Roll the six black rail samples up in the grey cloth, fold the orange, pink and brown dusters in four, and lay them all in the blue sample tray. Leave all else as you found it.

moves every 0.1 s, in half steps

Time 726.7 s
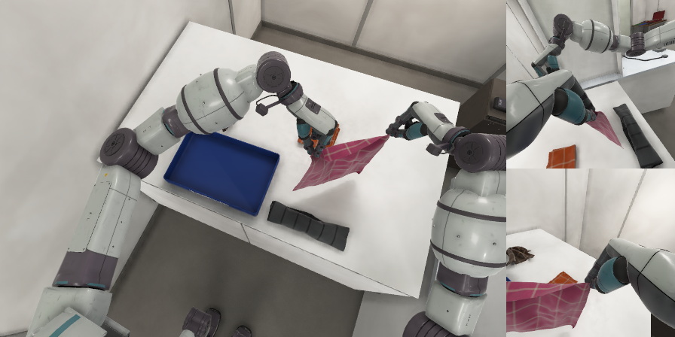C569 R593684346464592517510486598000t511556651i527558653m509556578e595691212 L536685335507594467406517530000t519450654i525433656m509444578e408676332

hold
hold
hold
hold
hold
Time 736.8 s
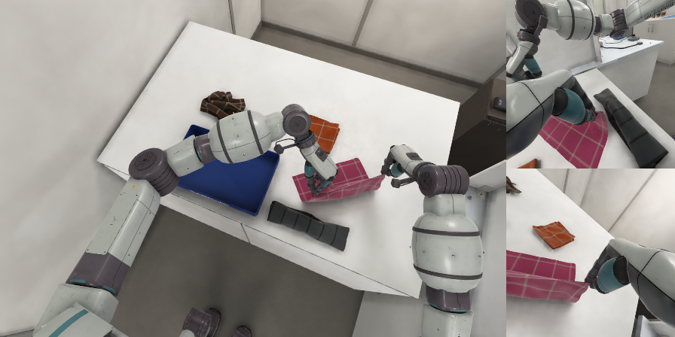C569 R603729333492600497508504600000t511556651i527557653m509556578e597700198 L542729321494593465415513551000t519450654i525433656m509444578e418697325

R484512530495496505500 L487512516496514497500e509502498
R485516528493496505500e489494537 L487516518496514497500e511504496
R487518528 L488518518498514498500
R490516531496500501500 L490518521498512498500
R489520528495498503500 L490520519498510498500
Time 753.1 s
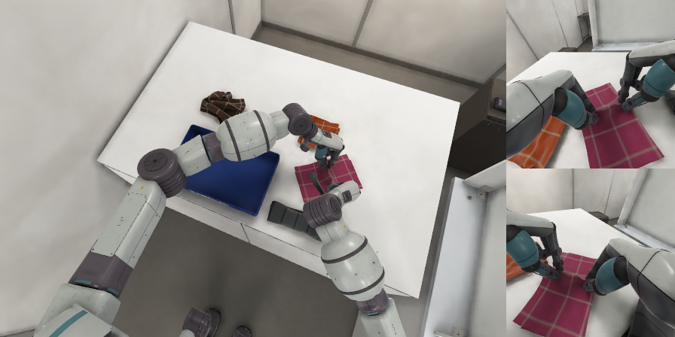C569 R564747324493593537598500518000t523546655i525565655m509556579e583728196 L559747349507593464402500482000t524456654i525436655m509444578e425696324

R502468502500496500500 L500466502500496500500
R502468502500496500500 L498466502
R503466505500494500500 L497466504500496500500
R503466507500494500500 L497468504498494500500
R503466507500492500500 L495466505498492500500e486476510
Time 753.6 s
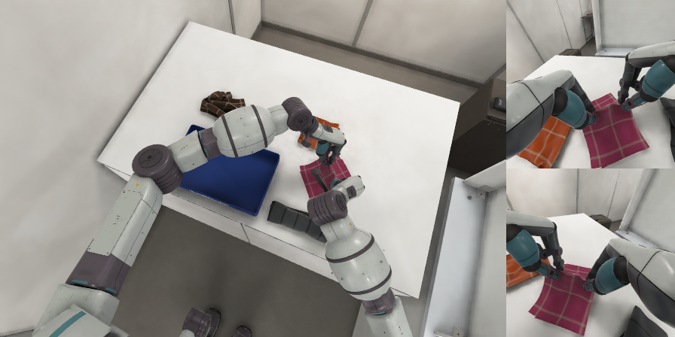C569 R564739325492593537598500522000t522546655i525565655m509556579e586723198 L559739350509593464403500478000t524456654i525436655m509444578e423692326

R502464509500490500500 L493464507500490500500
R504460511500488500500 L492460509500488500500
R504462513500486500500 L490464508500486500500
R504464513500486500500e513476506 L490464510500486500500
R503462517500486500500 L490462510500486498500
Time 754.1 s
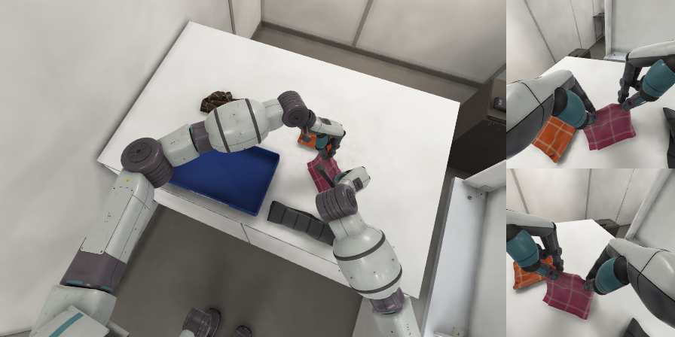C569 R565730328489593536595500532000t522546655i525566655m509556579e588719200 L557730352512593465405500468000t523456654i525436655m509444578e417686329

R501462518502484498500 L488462512500484498500
R500460522503482496500 L483462515503482496500
R498462524503482494500 L481462517503482496500
R498464524503482494500 L481464517503482494500e464474510
R496472520503484496500 L485472514501486496500
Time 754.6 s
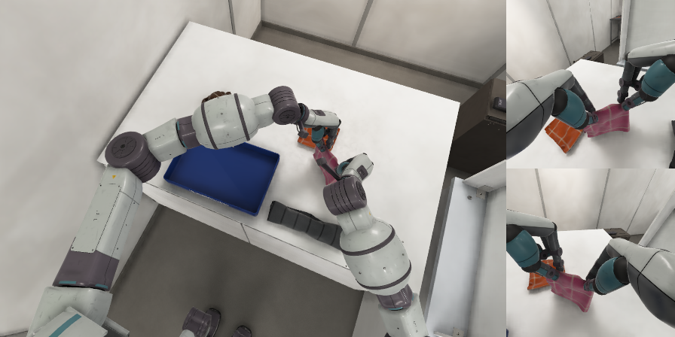C569 R565721334486593535589496546000t522546655i525566655m509556579e590714203 L553720356520593469411504454000t523456654i525436655m509444578e409680331

R499480514502488498500 L490480510501490496500
R501488508 L495490505500494498500
hold
L500500500
hold
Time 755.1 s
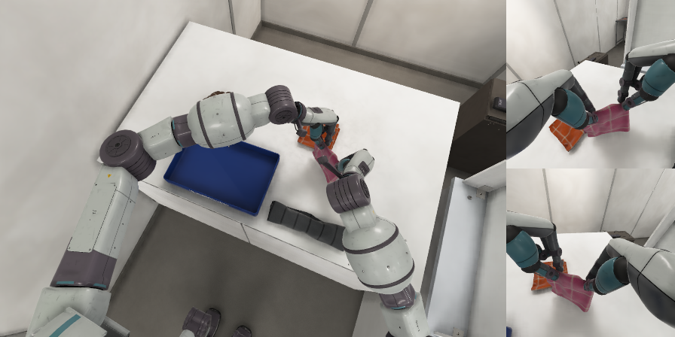C569 R565718336485593535586495550000t522546655i525565655m509556579e590712203 L552717357523593470414506450000t523456654i525436655m509444578e406679331

hold
hold
hold
hold
hold
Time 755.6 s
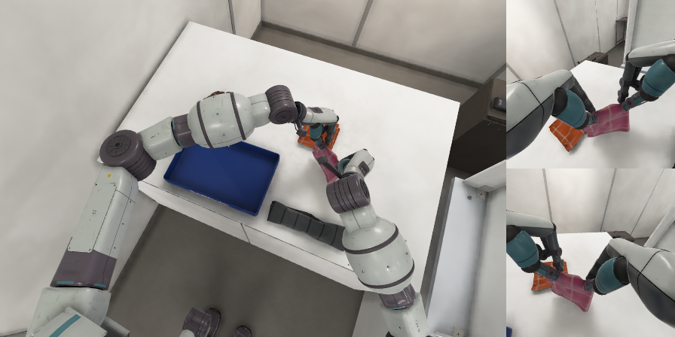C569 R565718336485592535586495550000t522546655i525566655m509556579e590712203 L552717357523593470414506450000t523456654i525436655m509444578e406679331

hold
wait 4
R495498513500496498500 L494498513502496498500
R490498531503494496500 L487498528502494498500
R484496552503490494500e487492536 L475496546503490496500
R480496565503486494500e486490542 L469496557505486495500
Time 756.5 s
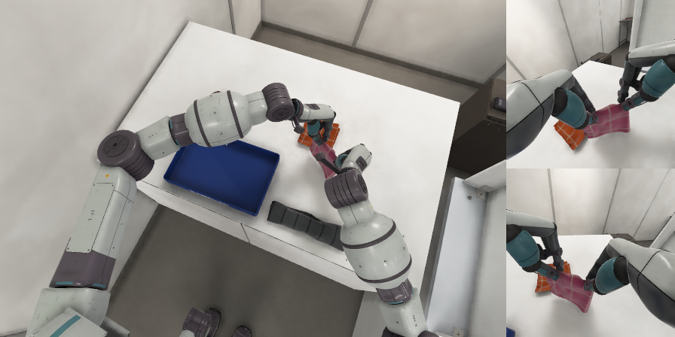C569 R563717339486592536585493553000t522546655i525565655m509556579e589712207 L551717361525593472415507447000t523456654i525436655m509444578e404679332

R478494573505484493500t500518494i502486495 L466494565505484493500
R478494575507484493500t501520494i503484495 L466496563505484493500
R478494573507484493500t501522493i503482494 L468494563505484493500
R478494573507484493500t501524492i503480492 L468494563507484493500e471496501
R478496573507484493500t502526490i504478491 L468494565505484493500e473494501
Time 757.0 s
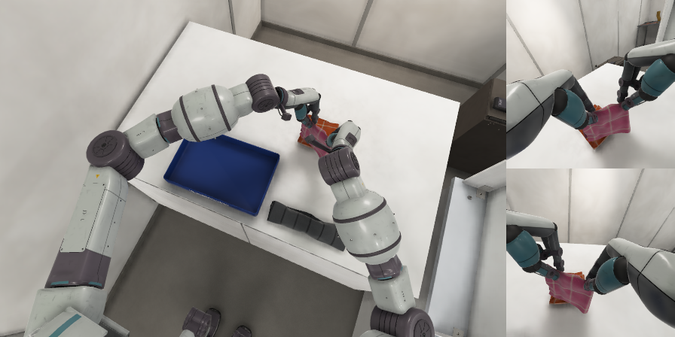C569 R558716360486592537575486565000t522547655i525566655m509556579e583710220 L542715379534592481425515436000t523456654i525436655m509444578e396679332

R478494573507484493500t502527490i505475490 L466494565505484493500
R478494573507486493500 L466498565505484493500
R478498573507486493500e474488544 L468498563507484493500
R476502573509486496500e472488544 L470502562507484495500t500485496i503514495
R478504573509486496500e470490541 L470504564507486495500t500486496i502513496
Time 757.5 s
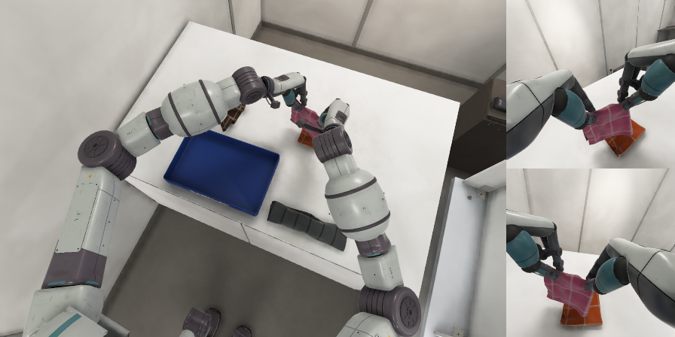C569 R552715379486591540565478573000t522547655i525566655m509556579e576707232 L534714396542590491435522427000t523456654i525435655m509444578e391679332

R476508573509486496500e467494545 L470508562507486495500i502514495
R478506573509488496500 L470508564507486495500i501513495
R476508573509488496500 L470508564507486495500t500485496i502514495
R476506573509488496500 L470504564509486496500t500486496i502513496
R476508573509488496500 L470506562509486496500t500485495i502514495
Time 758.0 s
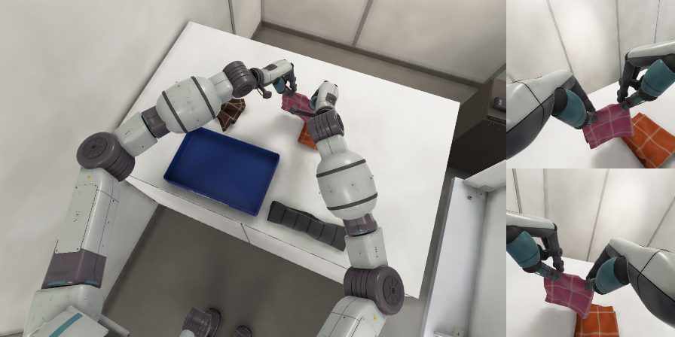C569 R547717398484589543555472579000t522547655i525566655m509556579e567704244 L526716412546589501445529421000t522456654i525436655m509444578e389681331

R479508571509488496500 L472506562507488493500t501482494i503516494e498502500
R482514566509488494500 L475514556507488495500t501481494i504519493
R485518560509490494500 L480520553509490496500t501483495i503517494
R491524549507494495500 L488524543509492496500t500482494i501519492
R495526540507496497500 L491526535507494497500t501480493i499520491
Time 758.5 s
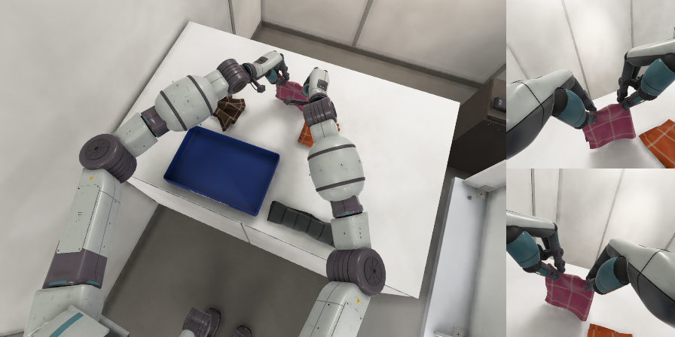C569 R542720414484587547546465582000t522547655i525566655m509556579e556702255 L521720427549587511454536419000t520454654i525435655m509444578e390683331

R497530530509496498500e479502514 L493530527505494497500t503478492i504523490
R496534524509496498500 L492530523507496497500t504480493i504522491
R490534510507498497500 L490532508507498497500t503483495i503520493
R487530495t502525491i504478491 L487530494505498497500t502489497i502514495
R485522483502500498500t501518494i503485495 L483524483
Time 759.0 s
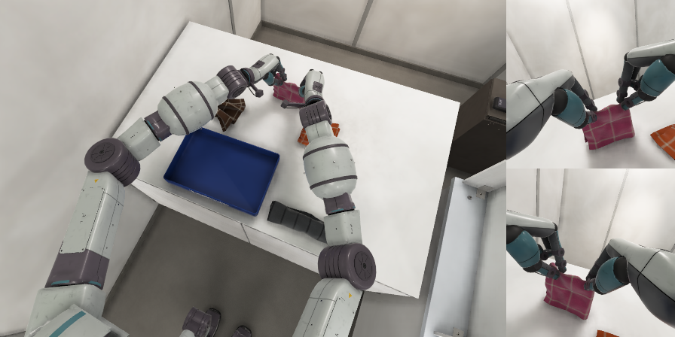C569 R540728419485585550543460581000t522547655i525566655m509556579e552704256 L519728431551585515457540419000t521453653i530435656m509444578e390688330

R486514475t501516495i502487496 L484514477
R485514471 L485514471t503489497
R487514473 L487512471
R490512478 L488510477
R493508484 L493508484500500500500
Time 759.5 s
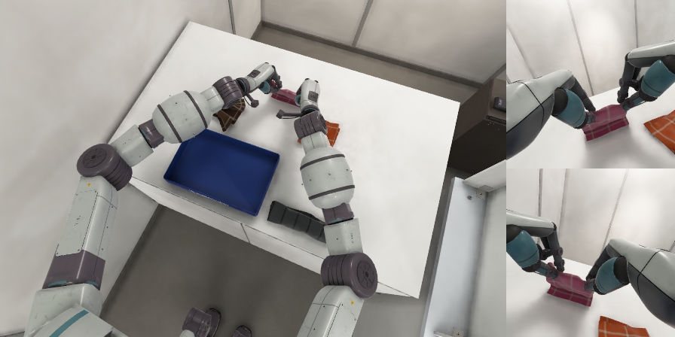C569 R537731412485585551543459581000t522546655i525565655m509556579e555711251 L515731424551584516457541419000t518453653i526434656m509444578e382693328

R496502491 L496504491
hold
hold
hold
R496500497 L498500498
R494498491 L496498491
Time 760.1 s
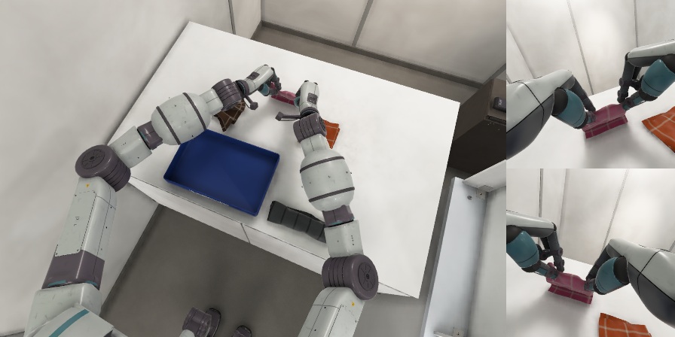C569 R536732411485585551543459581000t522546655i525565655m509556579e556712250 L514731423551584516458541419000t518453653i526434656m509444578e381693328

R491496482 L491496484e480496498
R490494478 L488494477
R490494476e515506484 L488494475
R490496478e515504484 L488498475
R488500477 L488500477
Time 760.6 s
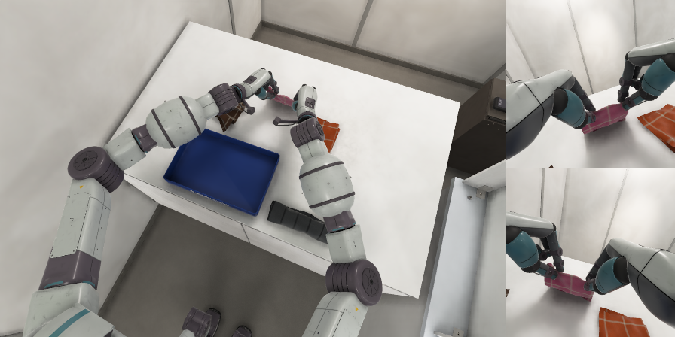C569 R534730406485585551543459581000t522546655i525565655m509556579e559714246 L512730418551584517458541419000t518453653i526434656m509444578e375694327

R486502477498498502500 L488502477498500502500
R488502477 L488502477
R490502478498500502500 L488502477
R490504480 L490504480498500502500
R494502487 L492502486
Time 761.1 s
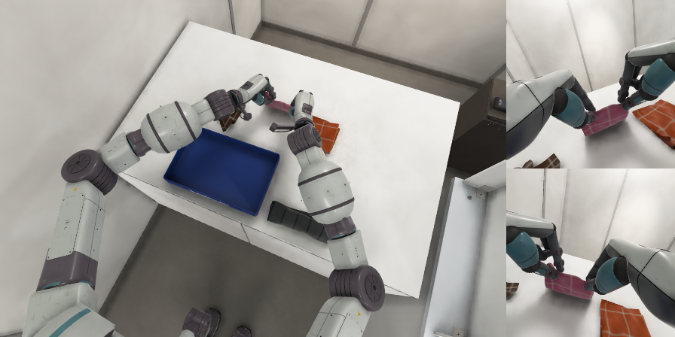C569 R531731400484585550543461581000t522546655i525565655m509556579e560717243 L509731412550585516457540419000t518453653i526434656m509444578e370695326

R497500493 L497500493
R500502498
hold
hold
hold
R498504498498500502500 L498504498
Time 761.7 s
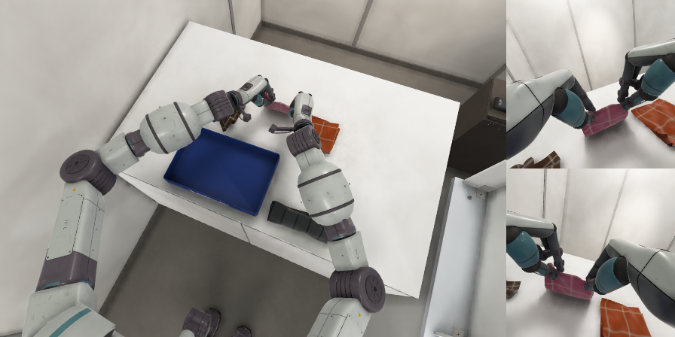C569 R530731399484585550543461581000t522546655i525565655m509556579e561717242 L508731411550585515457539419000t518453653i526434656m509444578e369695325

R495510493 L495510493498500502500
R492516486496500501500 L492516488496500501500
R491520484496500501500 L491520484495500503500
R491522482495500503500 L491524482493500503500
R493524482495500503500e506504491 L491524482493500503500
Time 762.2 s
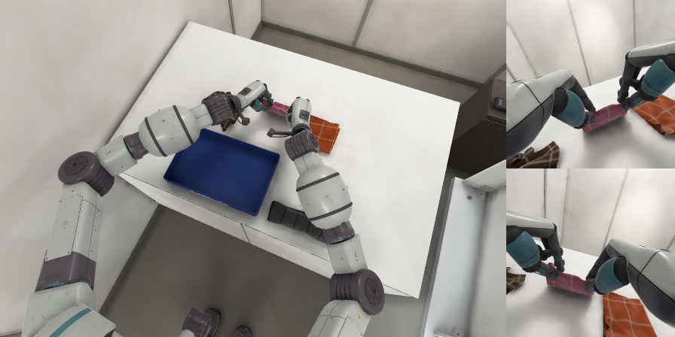C569 R528736396482587547544465583000t522546655i525565655m509556579e561719240 L506736408548587512457535417000t518453653i526434656m509444578e367696325

R493524484493500503500 L493524484495500503500
R493522484493500503500 L493522484495500503500
R491526484493500503500 L493524484495500503500
R492524486495500503500 L490524486495500503500
R492524488495498503500 L492526488495500503500e494498499
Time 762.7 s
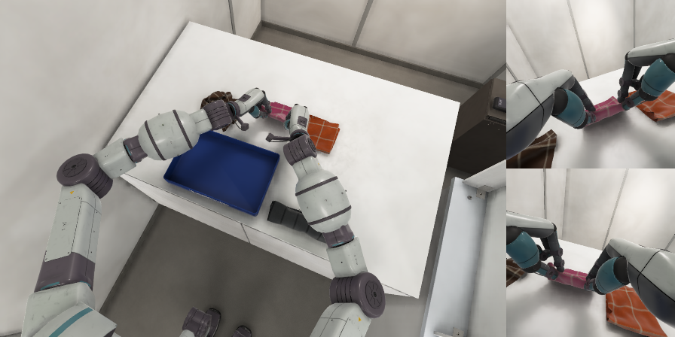C569 R526742392480588543545470584000t522546655i525565655m509556579e561721238 L504742404546588508456531416000t518453653i526434656m509444578e366698323

R494526489496500501500 L494526491493500503500
R496524489496500501500 L496524489
R494526489495500503500 L494524489496502501500
R496522491495500503500 L494524491496500501500
R496522491496500501500 L495520493495500503500
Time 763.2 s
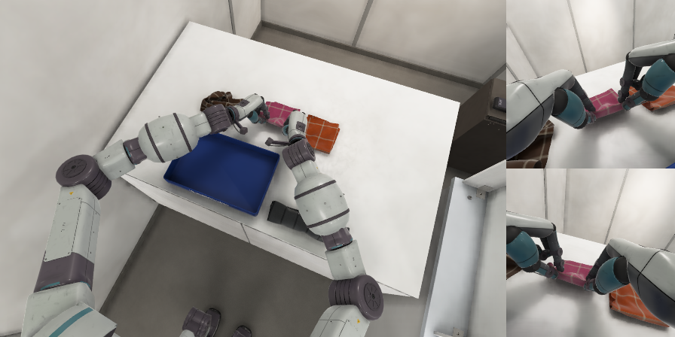C569 R524748389478589539545474585000t522546655i525565655m509556579e561723237 L503748401545589505455527415000t518453653i526434656m509444578e364698323

R497520493496500501500 L498520491495500503500
R499518494496500501500 L497516493
R499516496496500501500 L497518495498500502500
R497514495 L496514497498500502500
R496514497498500502500 L498512498
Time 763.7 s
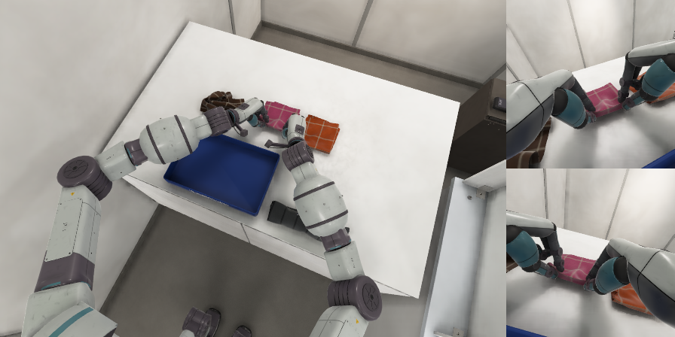C569 R524753387477590537545477586000t522546655i525565655m509556579e560725236 L502752400543590502455524414000t518453653i526434655m509444578e365700323

R498510498 L498510498498500502500
L500506498
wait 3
Rt501514496i502490497m500500501 L498500500t504491497i501512496m500501502
R500500498t500504497i500500499m500499506 Lt503499499i499502499m500501506
Rt500493498i498514501m500501509e506494499 Lt503508500i498488501m500500509
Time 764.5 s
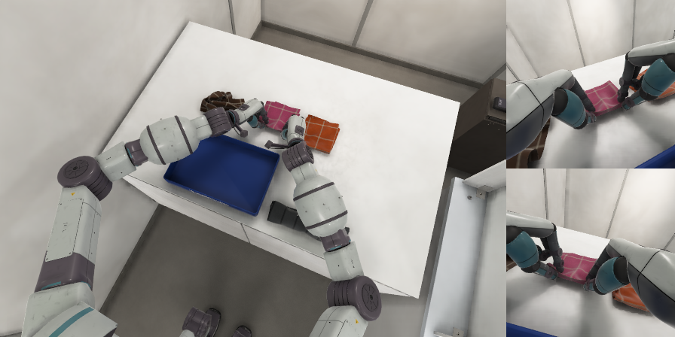C569 R524754387477590536545477586000t522546655i525566655m509555580e560725236 L502753399543590501455523414000t518454653i525434655m509444580e365700323

Rt500490499i498518501m500499512 Lt503511500i498485500m500501512
Rt500489499i498520500m500499509 Lt502511500i498484499m500501509
Rt500493500i499507499 Lt500506500i499493499
Rt500498500i500500499 Lt500502500
hold
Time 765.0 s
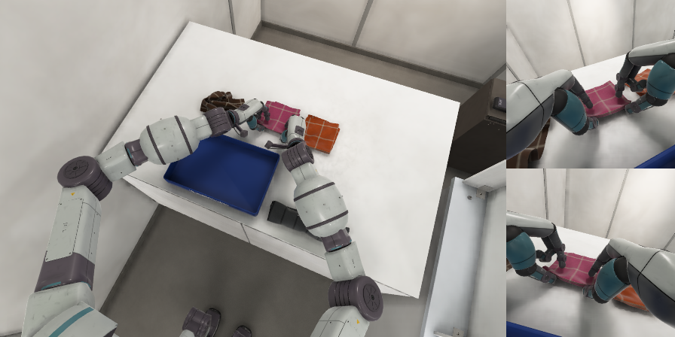C569 R524754387477590536545477586012t522535653i523582655m509554593e561725236 L502753399543590501455523414012t521465653i523419655m509446592e365700322

L500500498
R498500498i500499500
L499498496
R498500498
R498498498 L497498495
R499498496
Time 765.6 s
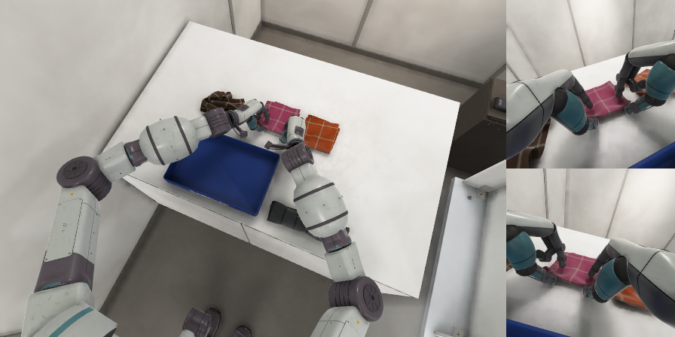C569 R523754387477590536545477586011t522536653i523581655m509554593e561725235 L501753398543590501455523414012t521465653i523419655m509446592e364700322

R499498496 L498498498
R498498498498500502500 L500498498498500500500
R498498498 L498498498
R498496498 L498498498498500502500
L498498498
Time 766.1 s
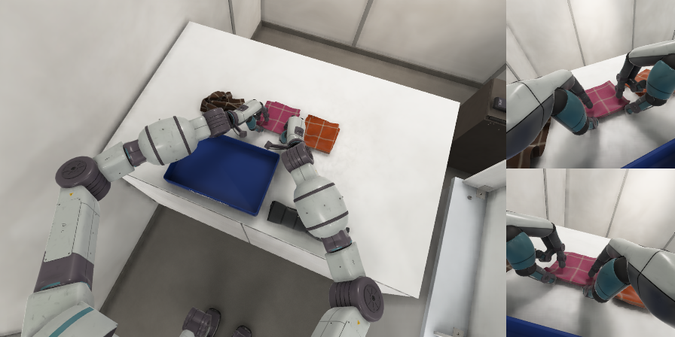C569 R523753386476591535546478586011t522536653i523581655m509554593e561725235 L501753398542591501455522414012t521465653i523419655m509446592e363700322

hold
R500500500498500500500 L500500498
hold
hold
hold
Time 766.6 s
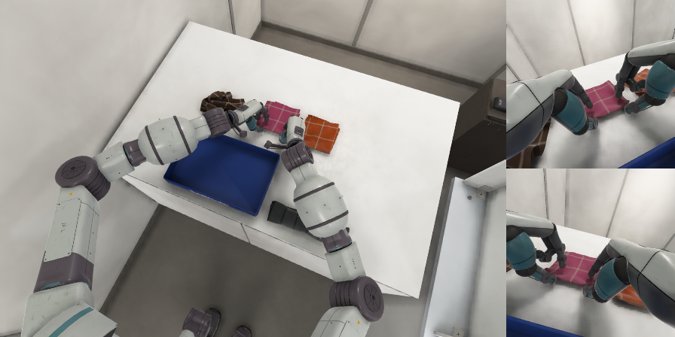C569 R523753386476591534546479587011t522536653i523581655m509554593e561724235 L501753398542591500455521413012t521465653i523419655m509446592e363699322

R500494498 L500494500
R500486498500500502500 L498486500
R502476498 L498476502498500502500
R504472499498498502500 L495472503e497476508
R505468497498496502500 L492466509498504502500
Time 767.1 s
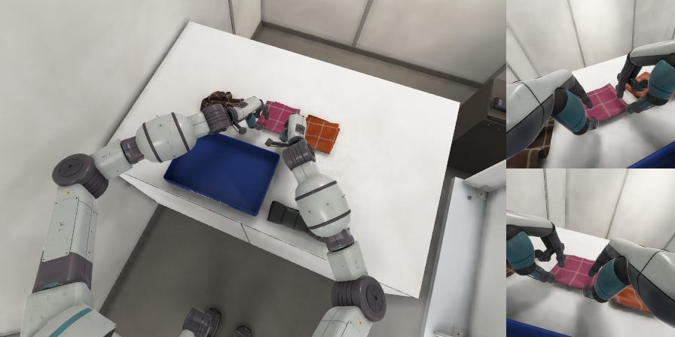C569 R523748385475591534545480587011t522536653i523581655m509554593e562723236 L500748398542591499454520413012t521465653i523419655m509446592e363697323

R507468493497492504500 L485466514495506503500
R510466490497488506500 L477460524495510505500
R512464488497482508500 L470460531495512507500
R513464486498480510500 L467460535494514509500
R513466486498480510500e530470489 L467464537492514509500
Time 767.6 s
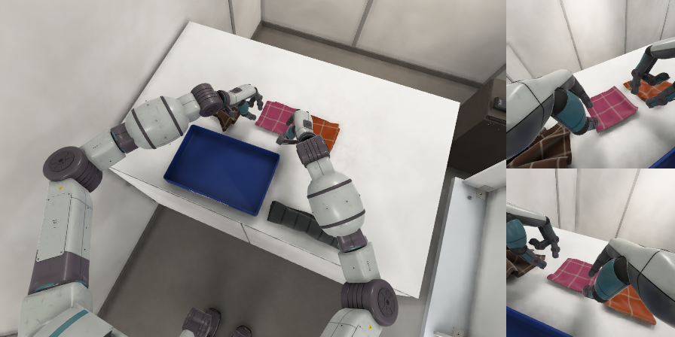C569 R525739382466590528535484592011t522536653i523581655m509554593e568718234 L493738404536593492445514417012t521465653i523419655m509446592e362688325

R513468484498480510500 L466472541494516509500
R515470484496480511500 L465478544496516509500
R513478484496480511500 L465486546498518512500
R513476486498480512500 L466486551498518512500
R513478486498482510500 L466490551498518512500
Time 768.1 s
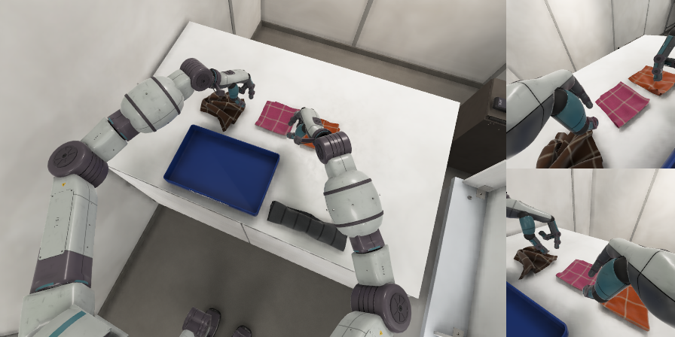C569 R527733378455587520521488597011t522536653i523581655m509554593e573712232 L485734414527595485434506425012t521465653i523419655m509446592e368685328

R513480486496482509500 L467492549498516512500e543484512
R510484488497484508500 L472494540498514510500e539482511
R506486491499488508500 L480494529501510508500
L489498514
R500498498
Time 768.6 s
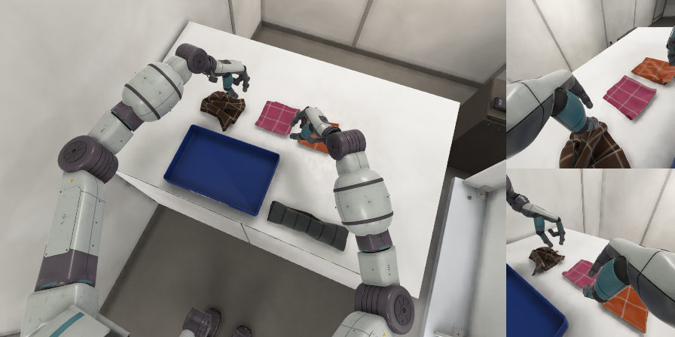C569 R529729375448584513510491599011t522536653i523581655m509554593e575711232 L479732423518597481426501433012t521465653i523419655m509446592e376682330

R500500500
hold
L500502502500500500500t500502500i500498500
L499508504500504500500t500505500i499495500
L497516508500510500500t500507500i499493500
L495524513500516500500
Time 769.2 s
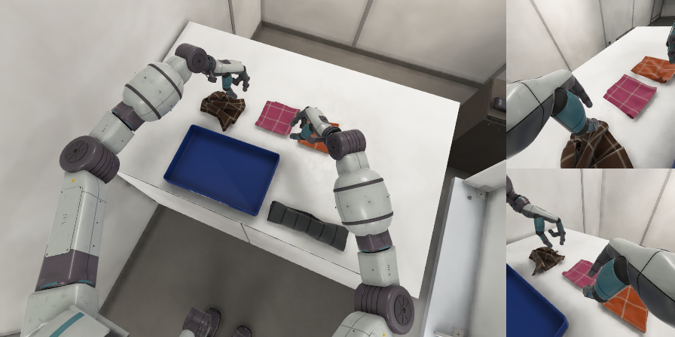C569 R529729375448584513510491599011t522536653i523581655m509554593e575711232 L478733424517597481425501434016t521468653i523416655m509446592e378682330

L492532519500520500500
L492536519500520500500
L493536517500520500500
L494532513500516500500
L496528511500512502500
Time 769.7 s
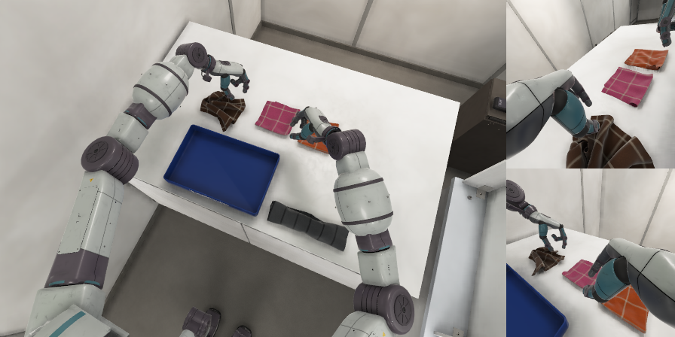C569 R529729375448584513510491599011t522536653i523581655m509554593e575711232 L476742428514597478414501449023t521472653i522412655m509446592e391686331

L496526509500510502500
L499524508500510500500
L499524508500508500500
L499518506
L500508502502502502500
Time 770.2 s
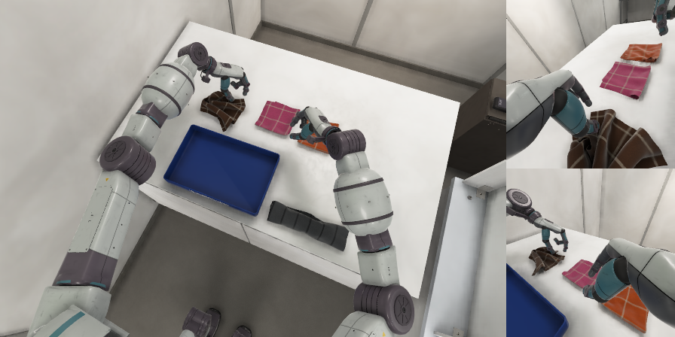C569 R529729375448584513510491599011t522536653i523581655m509554593e575711232 L476748430513596477411501455023t521472653i522412655m509446592e403686331

hold
hold
hold
L500504500
L498510500
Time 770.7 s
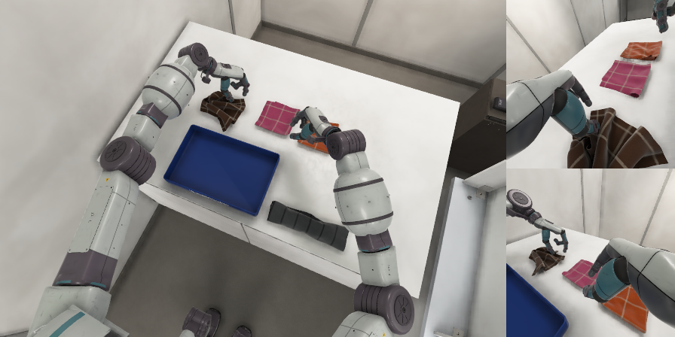C569 R529729375448584513510491599011t522536653i523581655m509554593e575711232 L475749430511597478410500456023t521472653i522412655m509446592e403686331

L496518499
L494522499
L496522497
L496518497
L498514500
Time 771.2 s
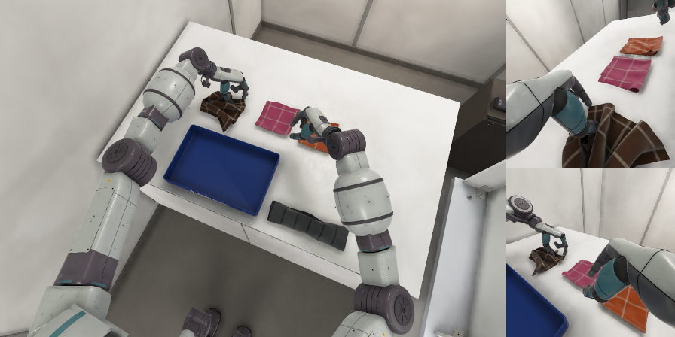C569 R529729375448584513510491599011t522536653i523581655m509554593e575711232 L474754429511597477410500456023t521472653i522412655m509446592e403688330

L498512500
L500512500
L500510500
L500510500t500501500
L500512500
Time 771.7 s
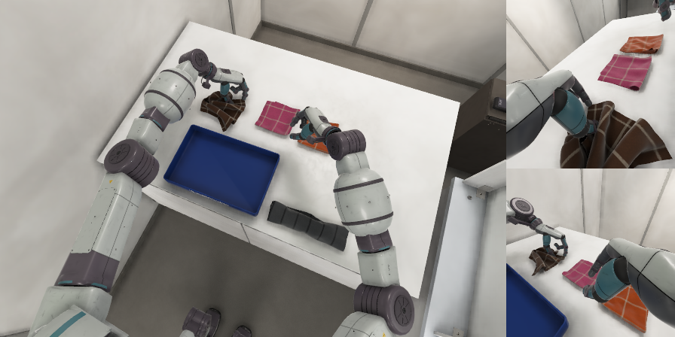C569 R529729375448584513510491599011t522536653i523581655m509554593e575711232 L474755429511597478410500456023t521472653i522412655m509446592e404689330

Li500499500
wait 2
Lt500498500i500504500
Lt500496500i500505500
hold
Li501505500
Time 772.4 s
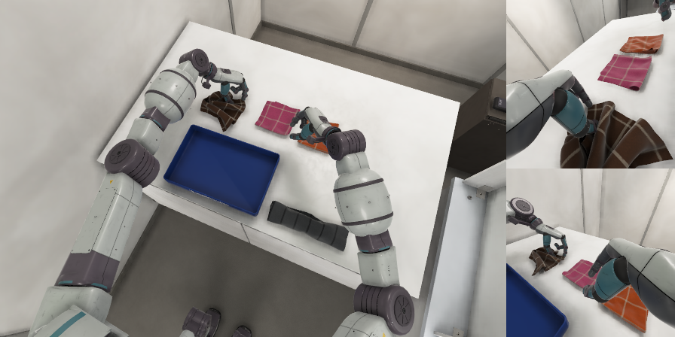C569 R529729375448584513510491599011t522536653i523581655m509554593e575711232 L474755429511597478410500456019t522470653i523416655m509446592e405689330

Lt500497500i501505500
Lt500497500i501505500
Lt499496500i500505500
Li500505500
Lt499496500i500505500
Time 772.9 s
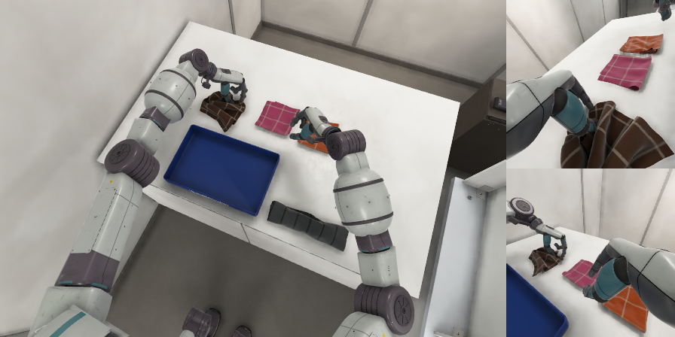C569 R529729375448584513510491599011t522536653i523581655m509554593e575711232 L474755429511597477410500456013t522468653i523423655m509446592e405689330

Lt500495500i501505500
Lt499495500i500505500
Lt499495500i500505500
Lt499495500i501505500
Lt499494500i501505500
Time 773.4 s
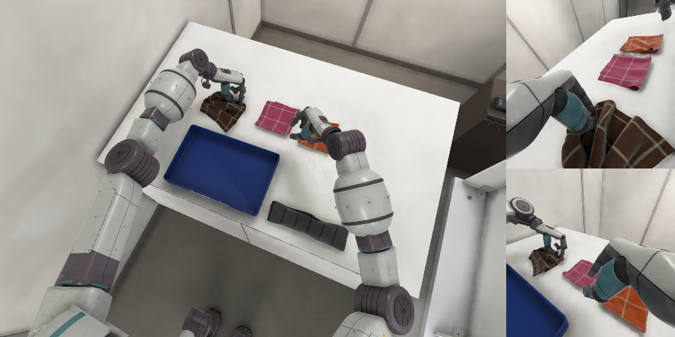C569 R529729375448584513510491599011t522536653i523581655m509554593e575711232 L474755429511597477410500456006t522464653i524429655m509446592e405688330

Lt499494500i501505500
Lt499493500i501505500
Lt499493500i501506499
Lt498493499
Lt498492499
